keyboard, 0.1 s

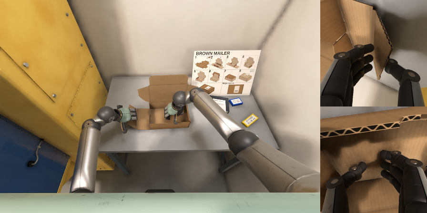R 76 770 487, -10 97 21, -100 -9 -4, 26, tips 0 -23 145, 23 21 146, 0 21 146, -23 21 147. L -166 733 458, 31 82 49, -93 37 -3, 12, tips 0 21 145, 23 -8 147, 0 -8 147, -23 -8 147. Base. Head 0 54. Camera 1644, 0 81 58, 100 0 0

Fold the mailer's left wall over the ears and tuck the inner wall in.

R> z3 L> d4 r4 w1 i1 j3 x4 thumb 0 -3 -1 index 0 -3 -1 middle 0 -4 -1 ring 0 -4 -1
